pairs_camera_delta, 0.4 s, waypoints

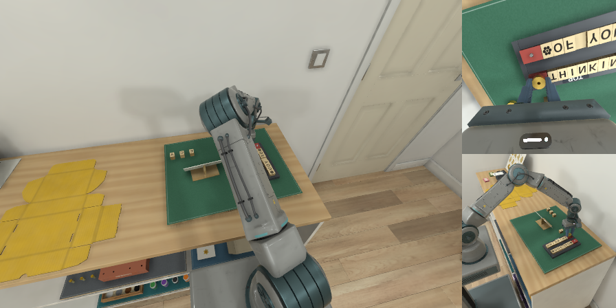R 75 -40 952, 0 69 73, 12 72 -68, 26. Base. Camera 718, 0 -69 -72

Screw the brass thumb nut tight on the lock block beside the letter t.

position x=+0 y=+1 z=-2 rotation rx=-0.3 ry=+25.1 rz=+26.5 grip=-3 | base forward=+0 left=+0 turn_left=+0.0
